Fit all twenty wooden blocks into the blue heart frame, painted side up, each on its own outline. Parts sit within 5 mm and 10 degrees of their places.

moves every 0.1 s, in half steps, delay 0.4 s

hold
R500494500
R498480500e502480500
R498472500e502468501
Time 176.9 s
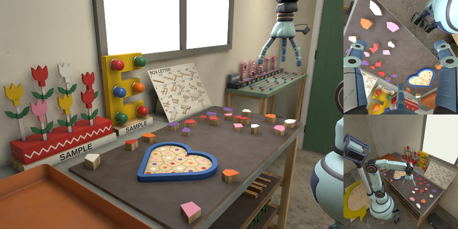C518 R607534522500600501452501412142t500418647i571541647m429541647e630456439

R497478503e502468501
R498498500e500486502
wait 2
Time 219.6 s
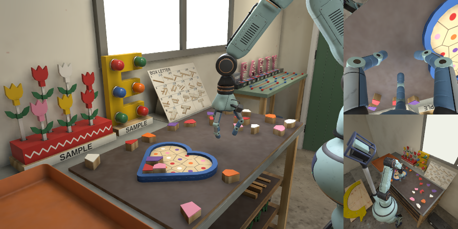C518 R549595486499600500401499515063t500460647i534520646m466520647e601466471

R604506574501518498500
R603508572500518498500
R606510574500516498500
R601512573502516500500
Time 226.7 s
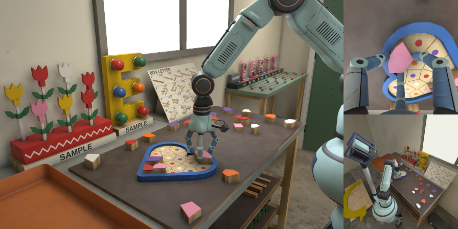C518 R523607465499600500407500464051t500467646i529518646m471516646e582480463

Rt500498500i502501500m498501500
Rt500496500i503502500m497502500
hold
Rm497501500
Ri501500500m498501500
hold
R500490500t500499500
R500474500
R494458520500504500500t500501500i498498499m503499499
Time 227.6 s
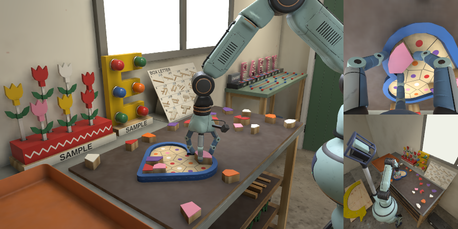C518 R523607465500600500407500464059t500462646i533520647m467518647e582480463

R484450555500512500500t500505499i493496498m507496498
R476458590500526500500t500501500i499499500m502500500
R468474610500538502500t500504500i495497500m505498500
R464488619500548502500t500500501i500500501m501500501
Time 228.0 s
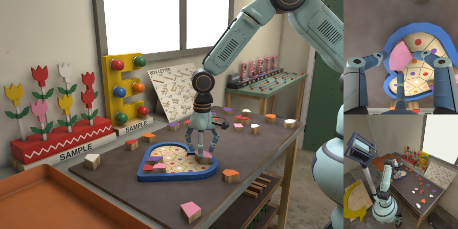C518 R523603465499600500407500464060t500462646i533519647m467519647e583479463

R465494621500550502500i502501501m498501501
R465498623502550501500
R465502623502550501500i502501500
R465506623500550502500
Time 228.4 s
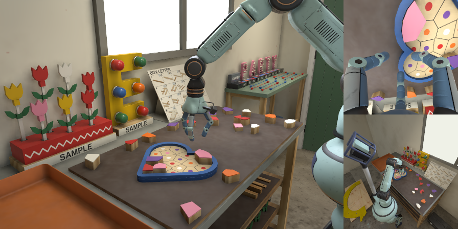C518 R517596486499600500401499486051t500465646i528516646m472517646e585479471

R463510624500550502500
R464514619501550504500
R466520619503550503500
R468524610503548503500
